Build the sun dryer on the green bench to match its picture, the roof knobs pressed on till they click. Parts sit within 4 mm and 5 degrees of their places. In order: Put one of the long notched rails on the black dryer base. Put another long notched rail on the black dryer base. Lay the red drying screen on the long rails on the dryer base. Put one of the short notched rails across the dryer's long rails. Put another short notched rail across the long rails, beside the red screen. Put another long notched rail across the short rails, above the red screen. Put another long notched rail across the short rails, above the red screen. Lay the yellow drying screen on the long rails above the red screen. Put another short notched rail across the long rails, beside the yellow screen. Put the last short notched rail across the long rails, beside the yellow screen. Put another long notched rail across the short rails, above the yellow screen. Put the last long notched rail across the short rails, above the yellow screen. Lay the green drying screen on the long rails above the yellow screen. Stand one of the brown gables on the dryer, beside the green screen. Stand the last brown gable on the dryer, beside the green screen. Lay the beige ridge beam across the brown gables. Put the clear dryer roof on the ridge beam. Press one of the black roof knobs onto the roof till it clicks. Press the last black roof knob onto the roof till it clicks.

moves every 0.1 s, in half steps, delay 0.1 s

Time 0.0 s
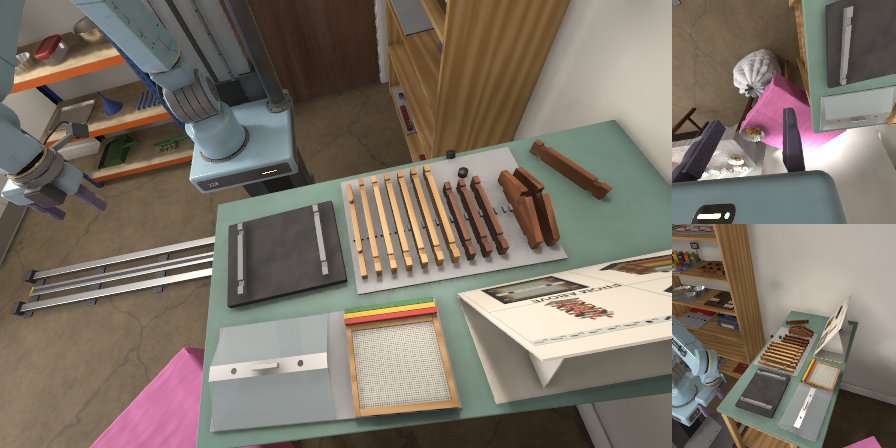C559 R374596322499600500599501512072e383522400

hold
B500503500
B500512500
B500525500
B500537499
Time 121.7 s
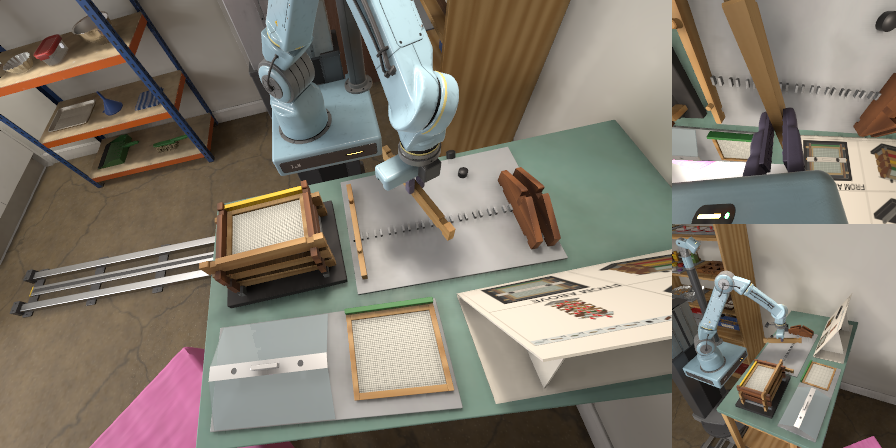C559 R512630339500600499587501549011e485533399

R384452505500442500500
R381460502500440500500
R380468503501440501500
R377472503500440503500
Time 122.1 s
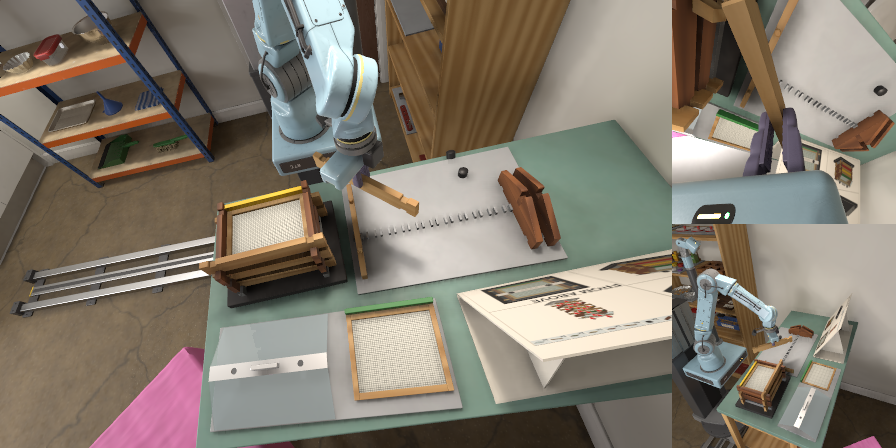C559 R486620340501600499557501582011e465525404

R374476503499440501500
R374480503500440500500
R377486503500442500500
R381492502500444500500
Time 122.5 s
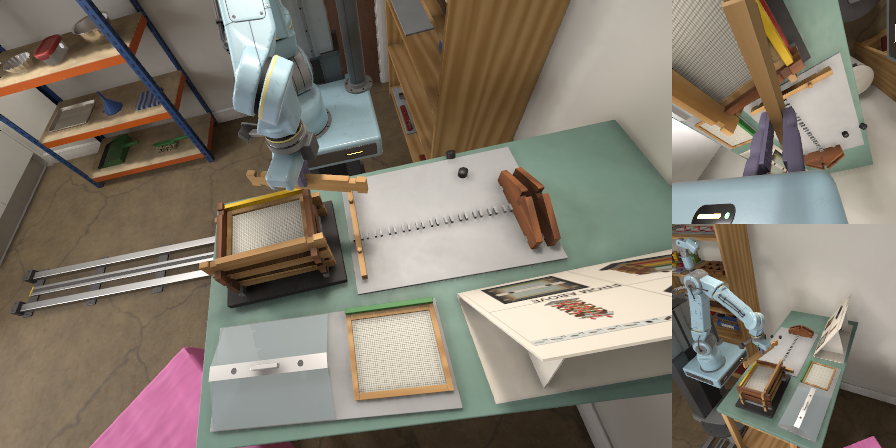C559 R459615340500600499516501599011e453522410

R390504504500452500500
R404514504500462500500
R435522503500478500500e496504480
R470526500
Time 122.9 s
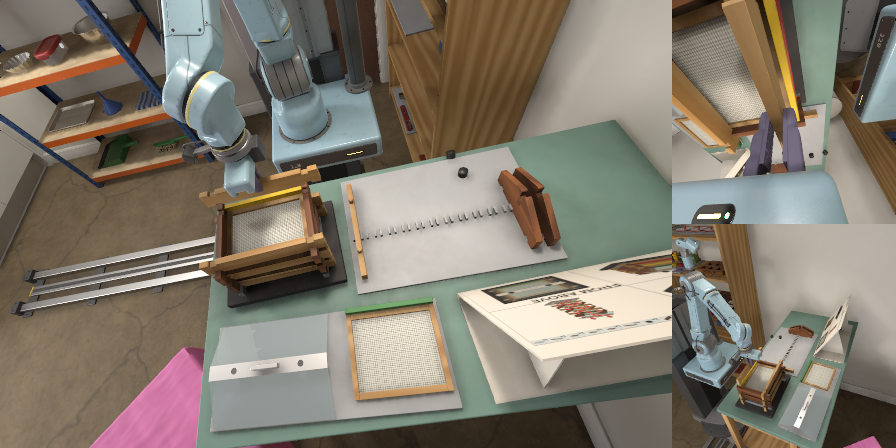C559 R436617341501600500484500599011e447521410

R493522499500498503500
R497510500
R500504500
hold
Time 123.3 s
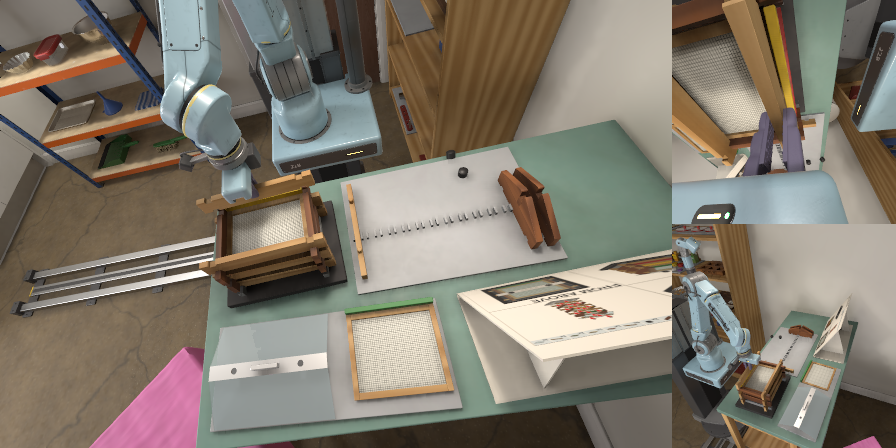C559 R434620341500600500482500598011e448522406

hold
hold
R501510499499500499500
R503520497
R501522499
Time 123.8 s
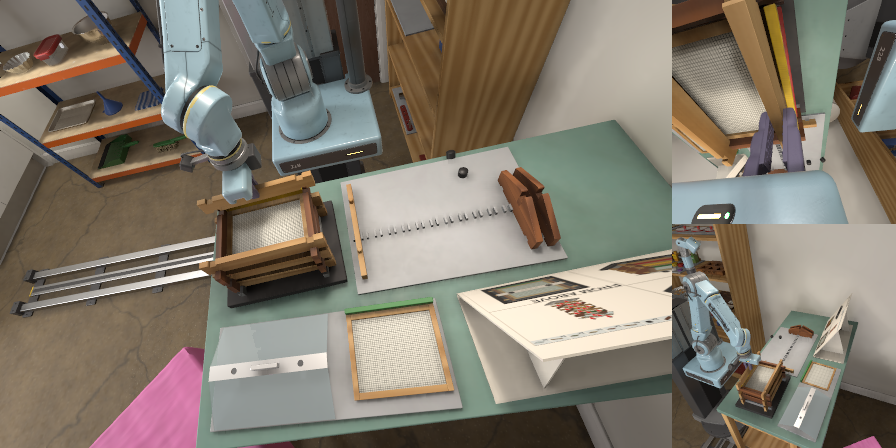C559 R434621341500600499482501598011e448522406

R501520499
R500518500
R500514500501500499500
R500506500
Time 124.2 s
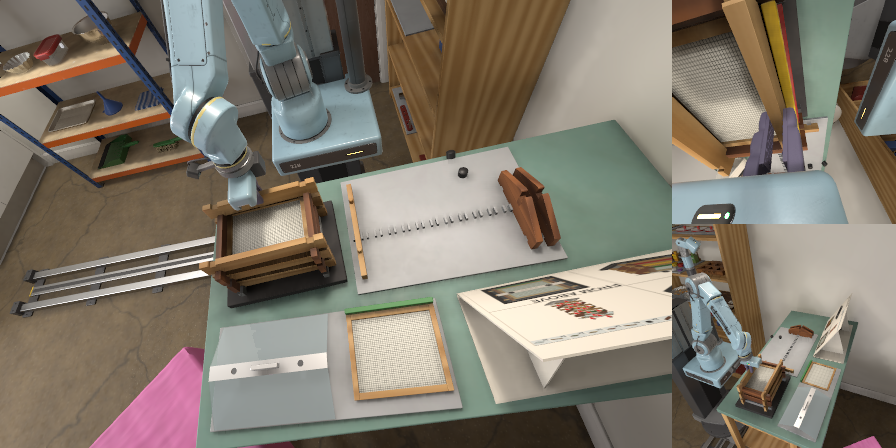C559 R434626341500600499482501598011e448523403

hold
R501502499
R501500499
hold
R500500500
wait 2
R500500500500500500510
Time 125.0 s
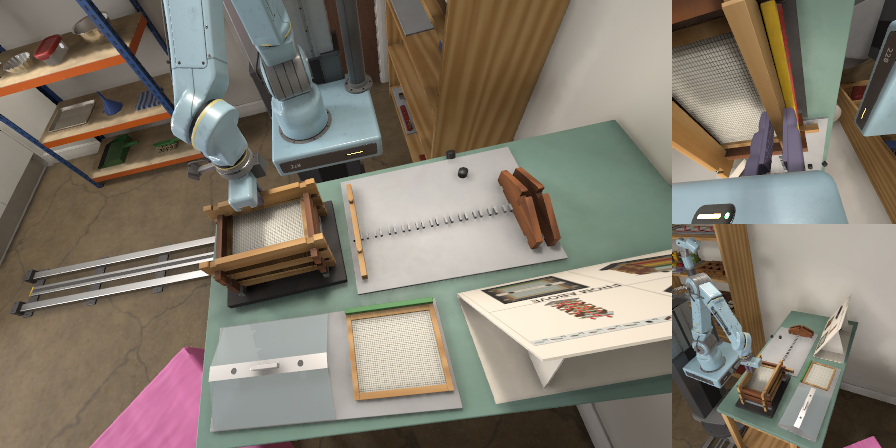C559 R434626340500600500482500598011e448523402

R500500500500500500507
hold
hold
R500498500
R500494503
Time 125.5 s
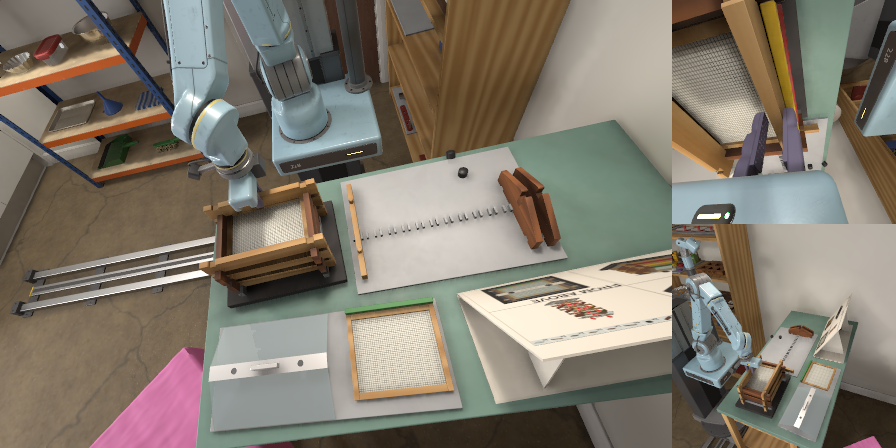C559 R434626341500600500482500598018e448523402

R499478504
R500454503
R521444484
R556450451
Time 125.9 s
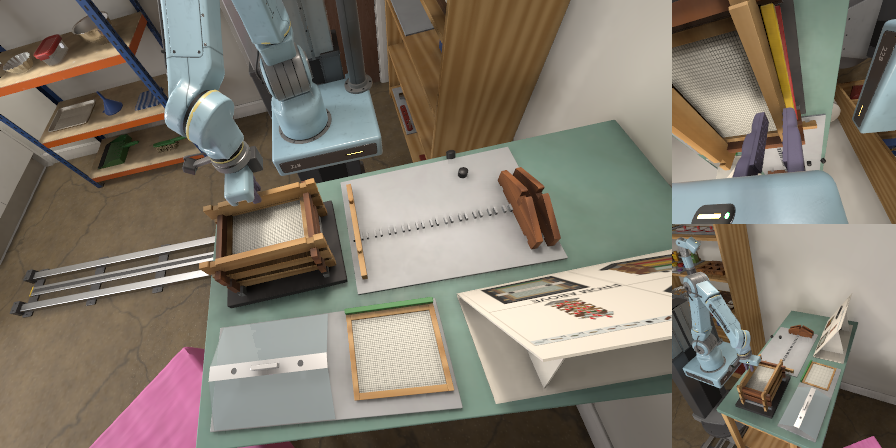C559 R434621341500600500482500598018e447522406

R585468426500502500500
R600488415500504500500
R600504415500504500500
R600514415500504500500
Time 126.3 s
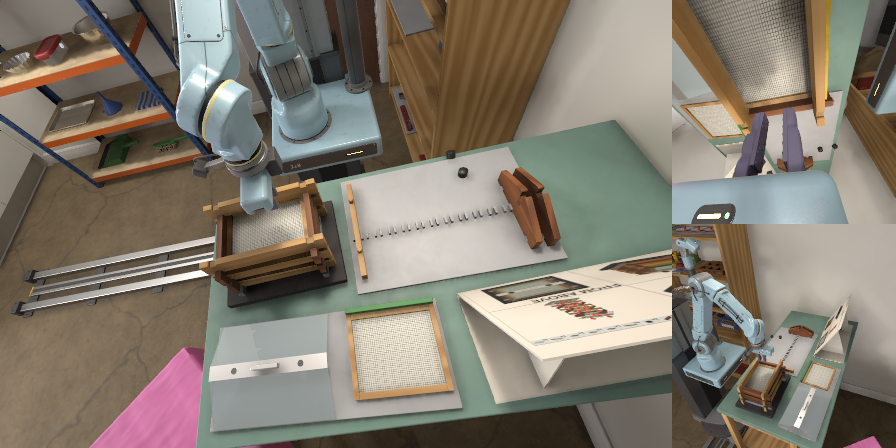C559 R451613327500600499484501599018e453524400

R600522415500504500500
R597528416500506500500e561552423
R597538416e563560423
R594548418499504499500e559566424
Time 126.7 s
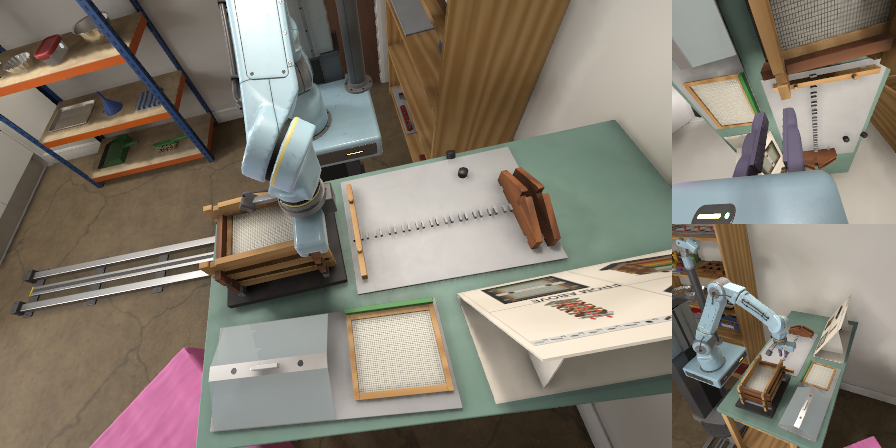C559 R472617309500600500487500599018e465534384

R586564424499504499500
R574582435500504500500
R551594454
R525600476
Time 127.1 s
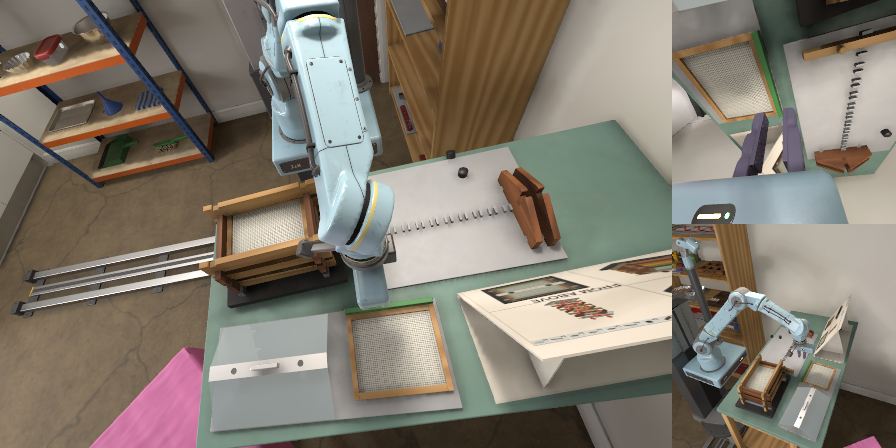C559 R492631293500600500490500599018e477549367

R505588491
R499564499
R497536500
R497516500
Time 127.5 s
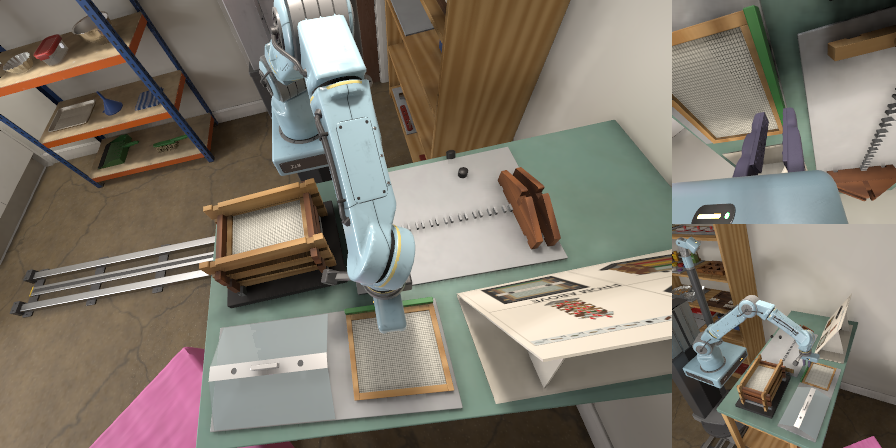C559 R495649290500600500490500600018e481559360

R497506500
hold
R500500500
hold
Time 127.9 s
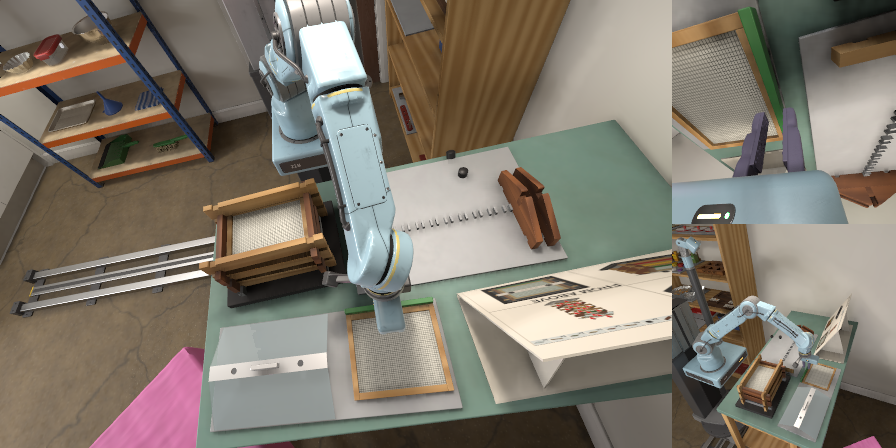C559 R495651290500600500490500600018e481559360

hold
R499518501
R499534499
R500532494
R500520494499500499482
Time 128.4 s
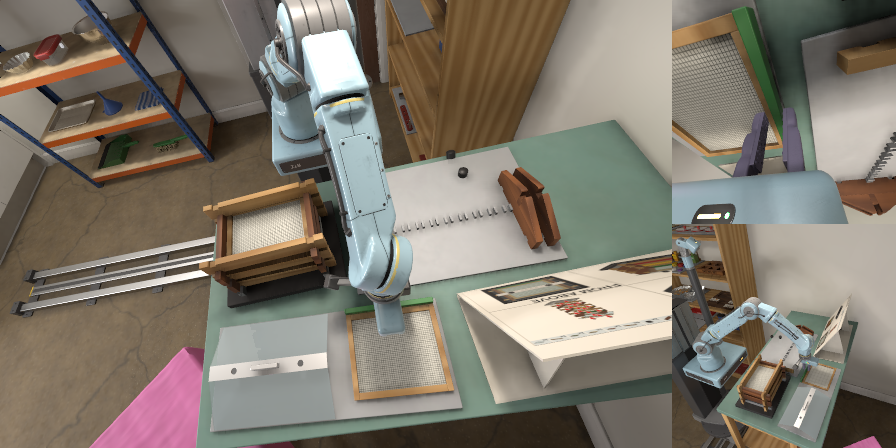C559 R495656289500600500490500600018e481561358

R501510496
hold
hold
hold
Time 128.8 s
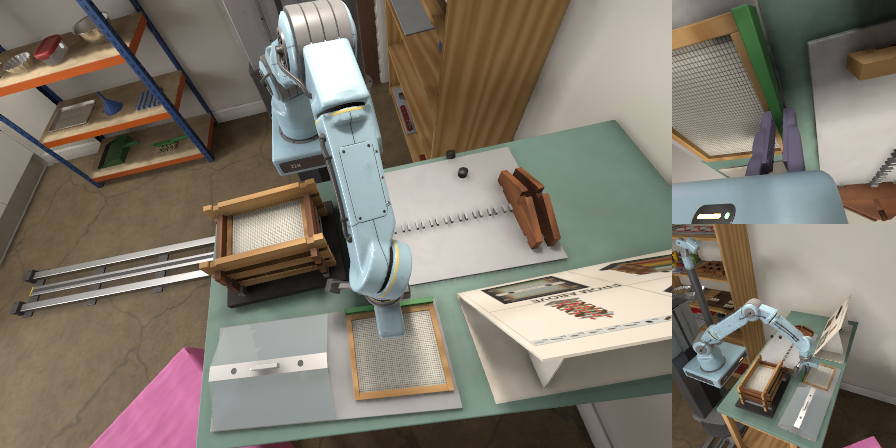C559 R495658289500600499490501600009e481563357

hold
R500496500
R500482500
R499462501e503484514
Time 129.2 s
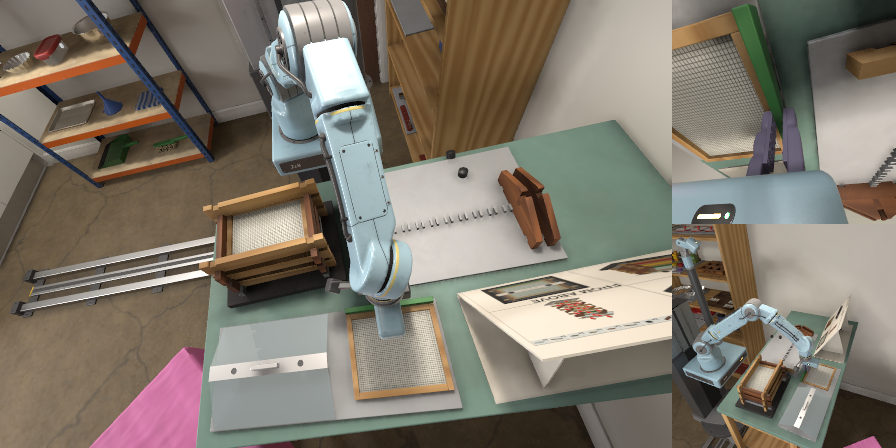C559 R495657289500600499490501600009e481563357

R495432506
R489406512
R473390524
R458396537501498501500
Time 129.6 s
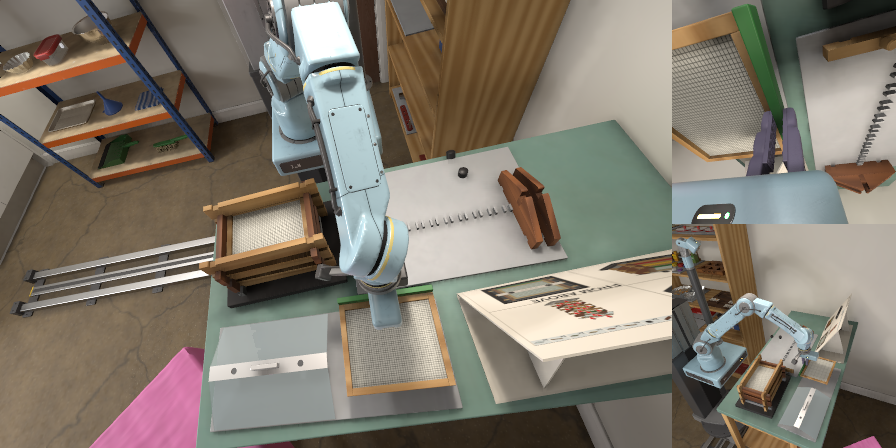C559 R493641291500600499490501600009e480556362

R444406549501496501500
R434420559500496500500
R423434568500496500500
R417446575501496501500
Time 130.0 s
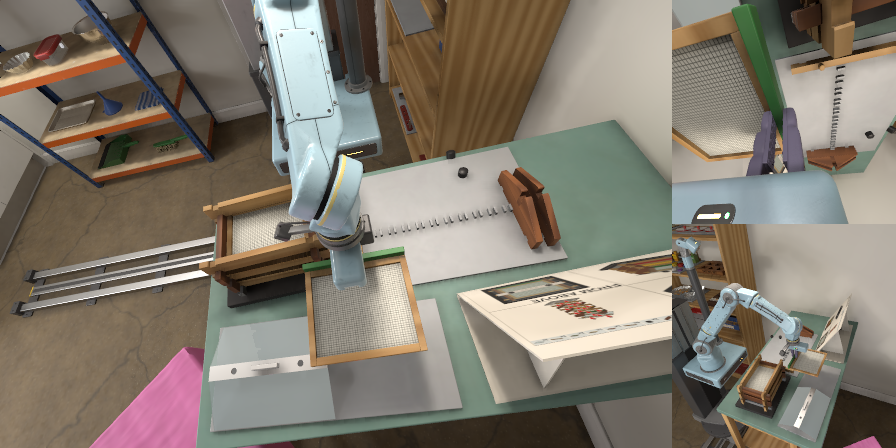C559 R480621302500600499488501599009e471540375

R415460577501496501500e456448574
R411468581501496501500e455454575
R410476583500496500500e453460574
R408484581500496500500
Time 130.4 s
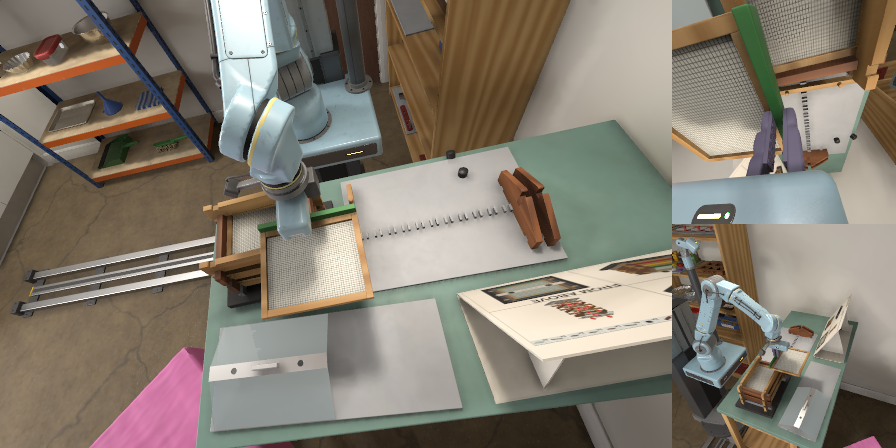C559 R461613319500600499485501599009e460528392

R408490584
R413498580501498501500
R418504574
R434510559
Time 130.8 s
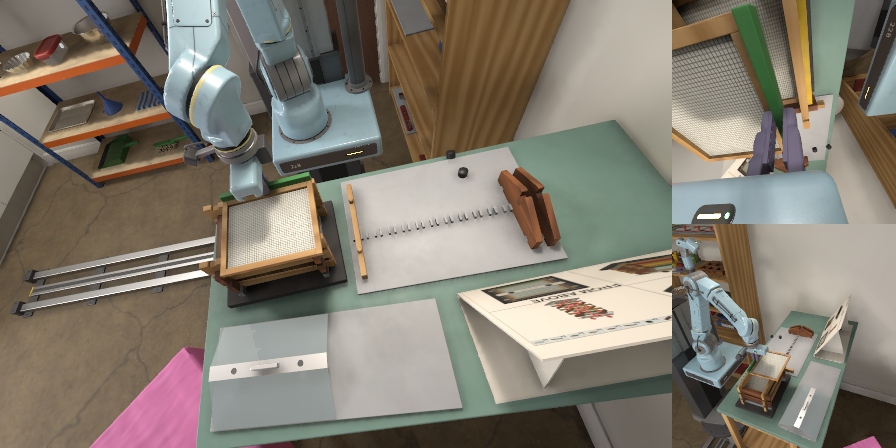C559 R442611337500600499483501599009e450522407

R458518537
R478520518
R493518505
R499510501
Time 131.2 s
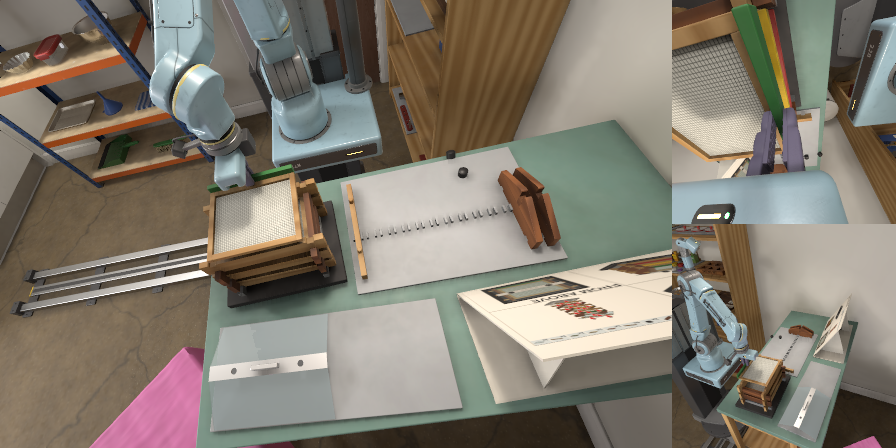C559 R434615344500600500483500599009e446520412

hold
hold
hold
R500512500
R500522500
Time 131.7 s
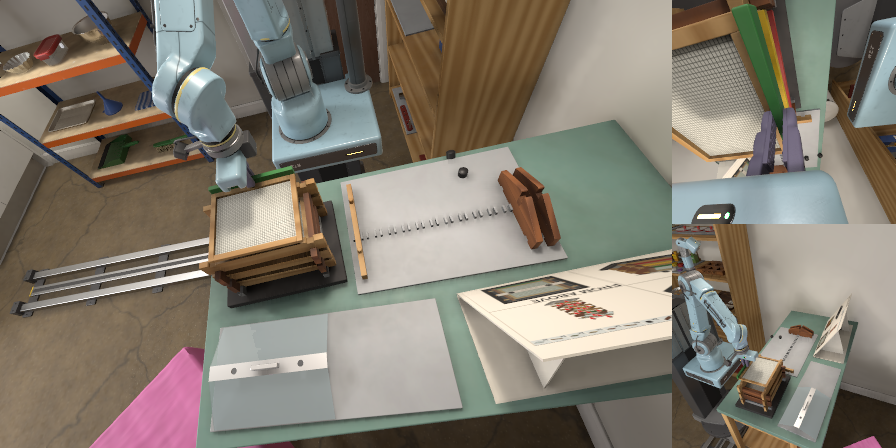C559 R434615344500600500483500599009e446521412

R500520500
R500514500
hold
hold
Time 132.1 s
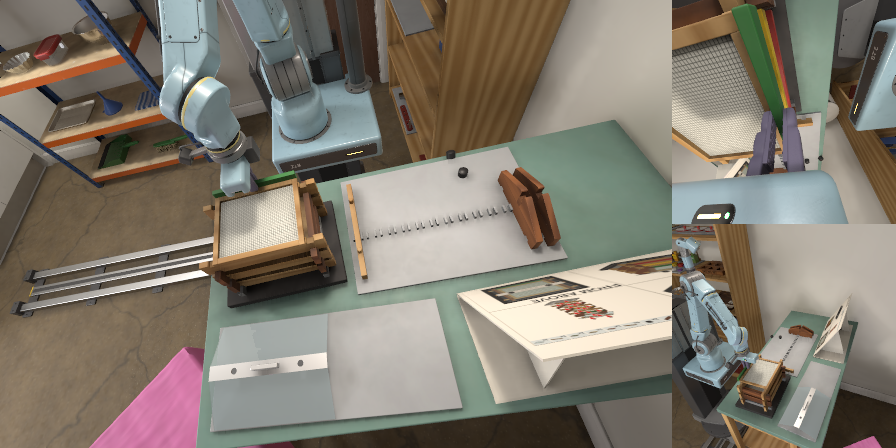C559 R434619344500600500483500599009e447521409

R500500500
hold
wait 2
R500500500500500500510
hold
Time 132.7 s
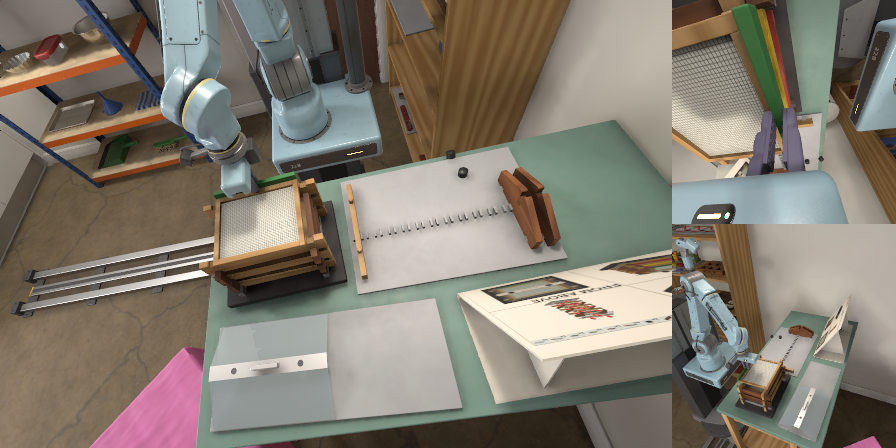C559 R434620344500600500483500599009e447521409

hold
hold
R499498501
R499494504
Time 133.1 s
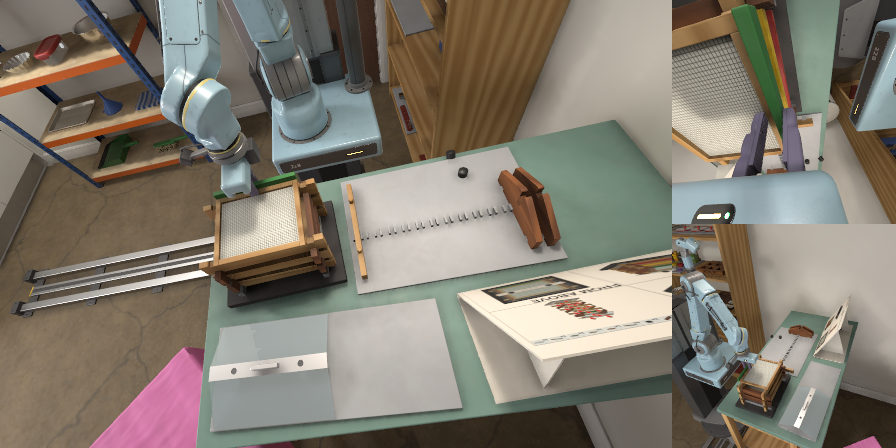C559 R434620344500600500483500599019e447521409

R502480507
R507460504
R537460499500506500500
R583482493500518500500
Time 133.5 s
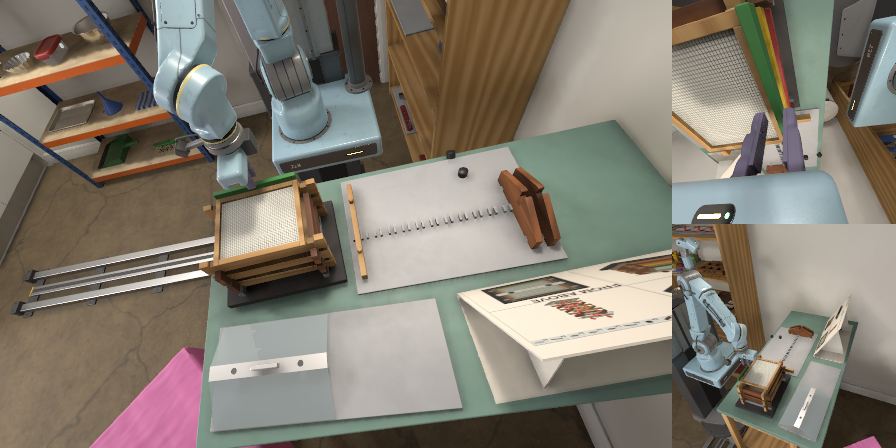C559 R435614344500600499484501599019e446520413

R618500490501530499500
R626508491501538499500
R627512492500544500500
R630514492500548500500
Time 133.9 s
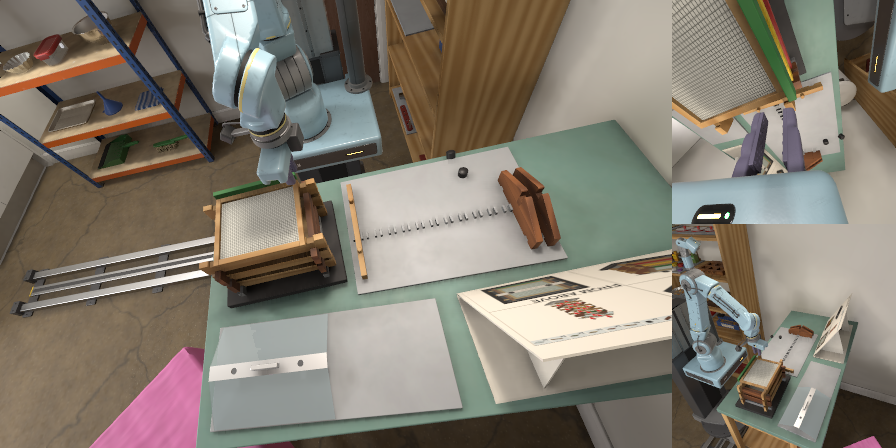C559 R460614343500600499508501600019e450521413

R627516492500548500500
R626518491500548500500
R626518491500548500500e568520470
R626518491500548500500
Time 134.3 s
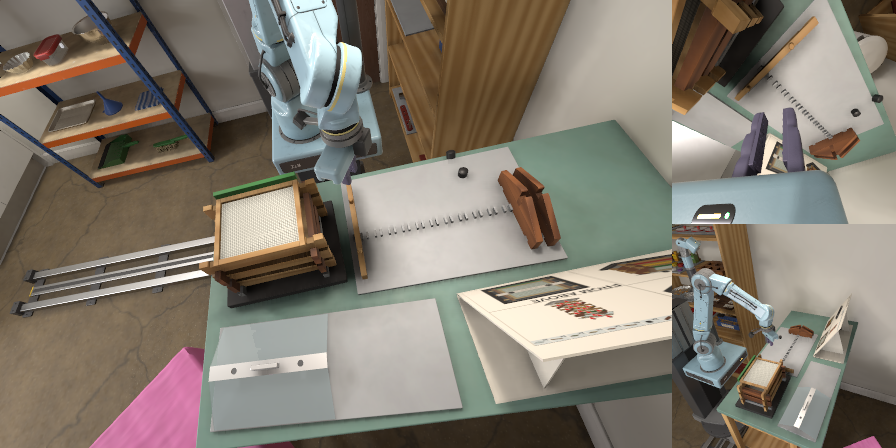C559 R488617341500600499542501591019e460523407

R627520492500546500500
R626520491500548497500
R626522491499548499500
R624522492500546500500
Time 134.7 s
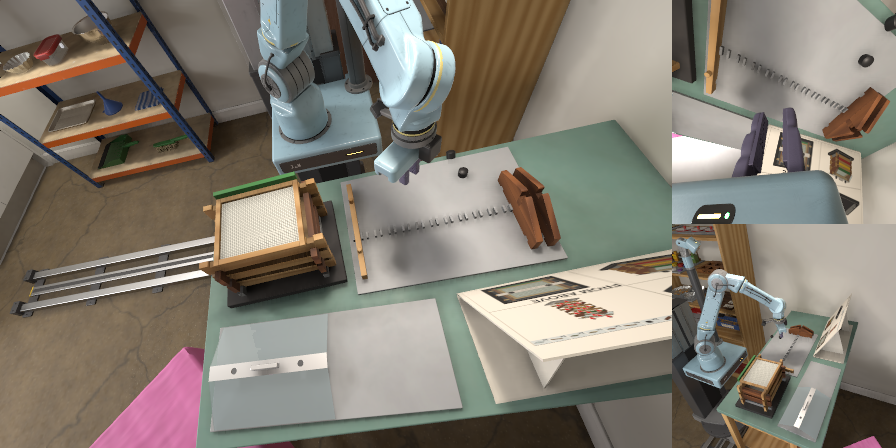C559 R516622339500600499572501570019e477529401

R627524492501548499500
R621526490499546499500
R624528489499546499500e593564491
R624530489500548500500
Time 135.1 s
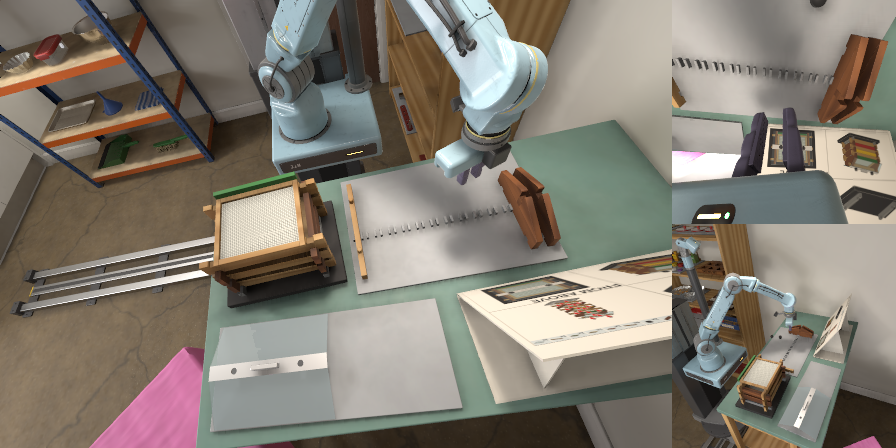C559 R543627337500600498591501540019e496540397

R614534491500542500500
R600536492500530497500
R573536494500518497500
R539534496
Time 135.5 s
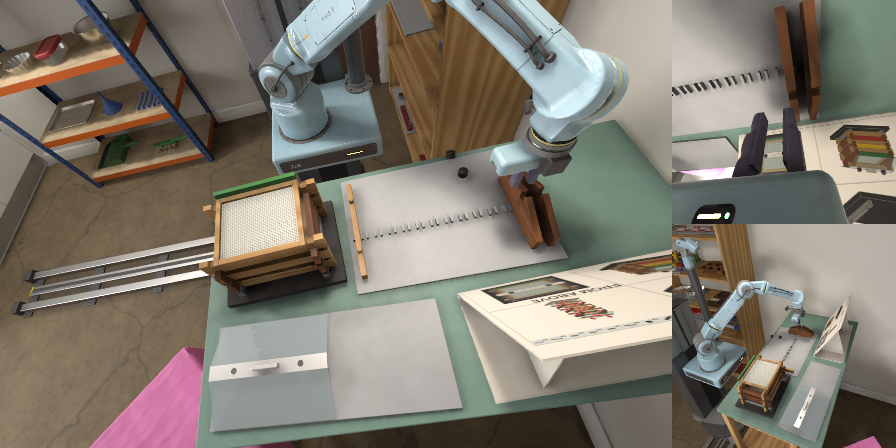C559 R567634336500600498599501514019e514556395

R513526498
R501514499
R499506499
hold
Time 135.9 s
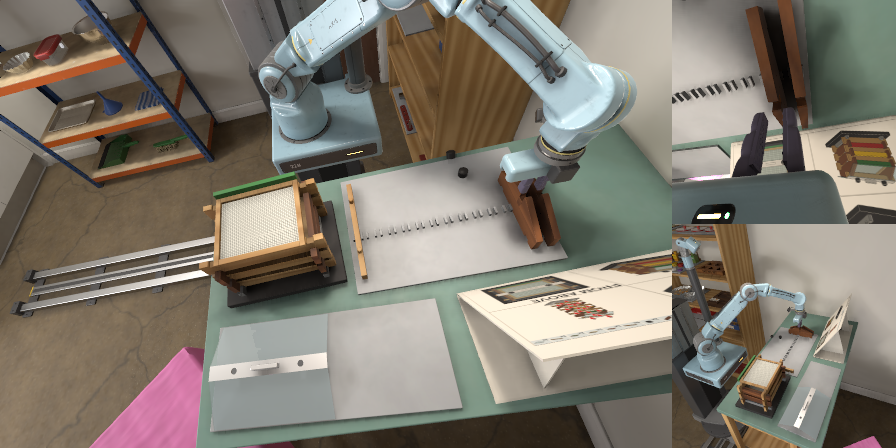C559 R571639336500600499599500512019e518562394

hold
hold
hold
R499524499
R497548500
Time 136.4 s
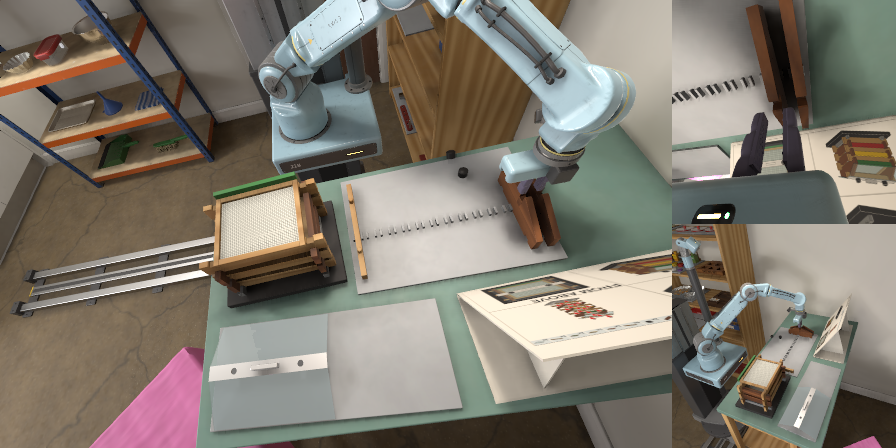C559 R570639336500600498599500512019e518562393

R497552500
R494540500499500501481
R496522499
hold
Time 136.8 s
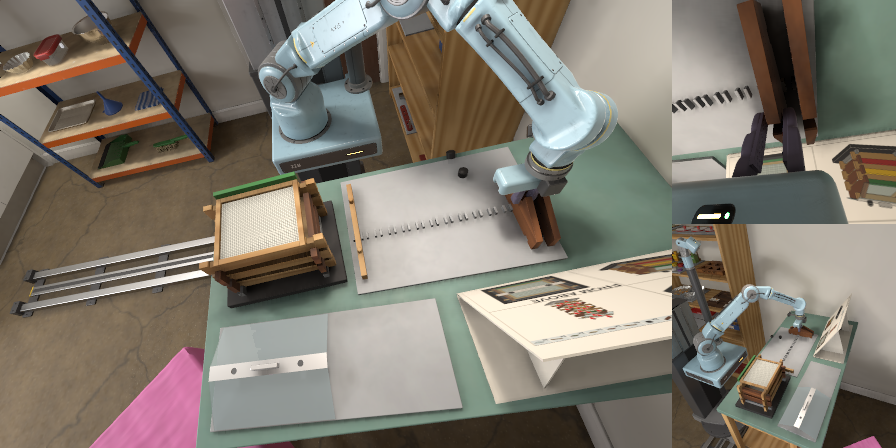C559 R570649336500600498599501513016e520565392

R500502500
R500498500
R500482500
R496460499
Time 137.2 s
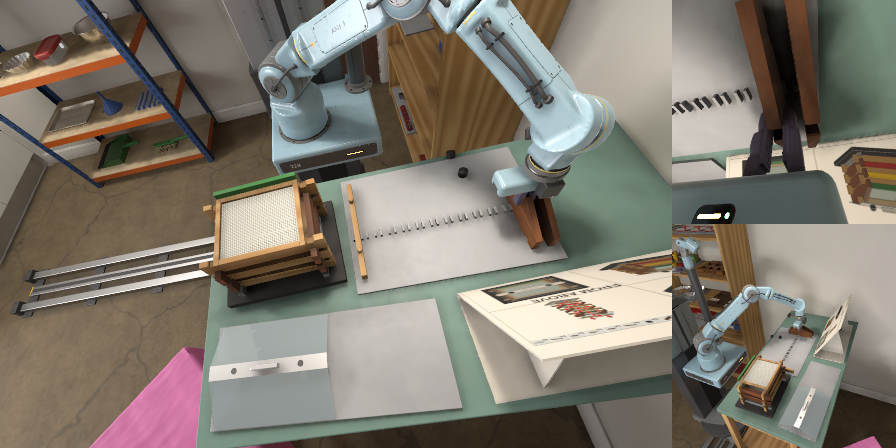C559 R569650336499600498599501513011e520565392

R474430498
R449414496
R418416492
R395430490
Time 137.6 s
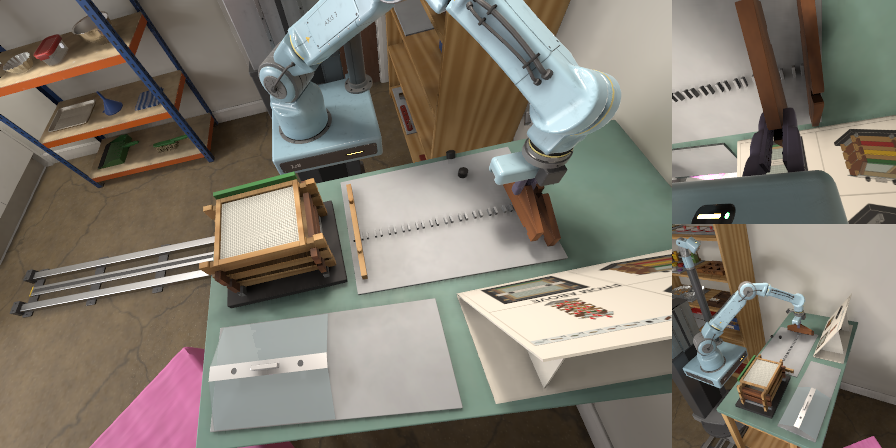C559 R564636335500600498599500512011e514557394

R381442488501498501500e428432516
R379450489e430440517
R378456488e428446513
R375458488500498500500e427452511
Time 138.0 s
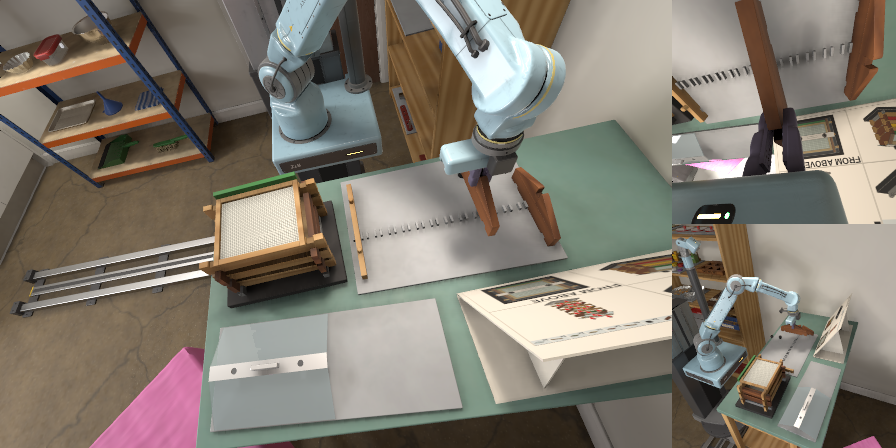C559 R539623333500600498599501513011e498541397

R372460488
R375462488
R375464488501498501500
R375468488
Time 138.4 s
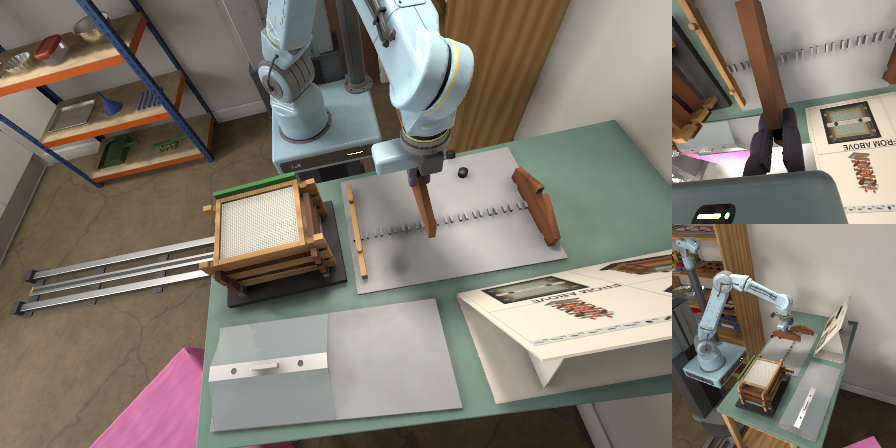C559 R512614330500600498599500514011e482532400

R375470488
R371470487500498500500
R372472488
R372474488
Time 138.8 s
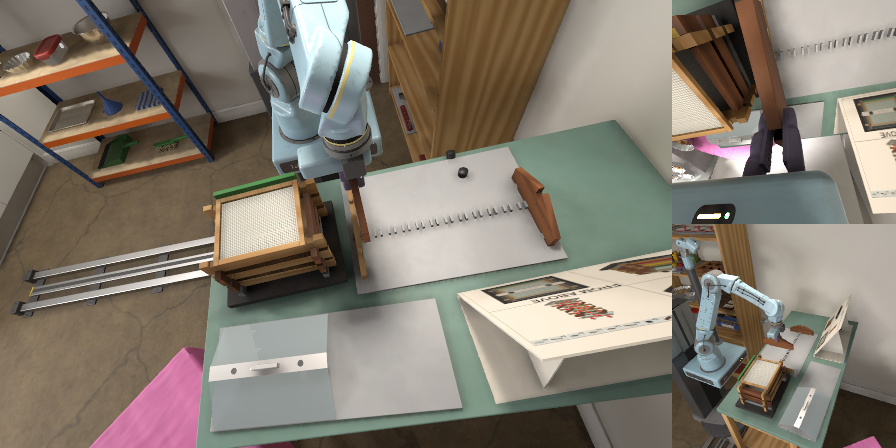C559 R484607327500600499599500516011e468526402

R374476487
R374480487500498500500
R371484487e473500488
R371486487
